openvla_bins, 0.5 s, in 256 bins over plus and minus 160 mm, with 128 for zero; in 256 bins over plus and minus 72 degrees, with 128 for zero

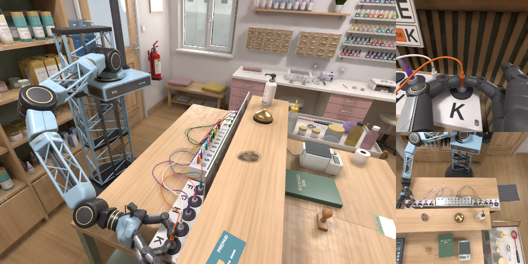R -81 337 655, 96 27 -11, -24 50 -83, 3, tips 0 -14 158, 30 95 176, 0 13 161, -30 95 176. Camera 682, 4 -85 -52

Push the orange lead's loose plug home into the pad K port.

128 124 125 128 128 128 6 128 116 136 128 128 128 128 149 143 128 128 128
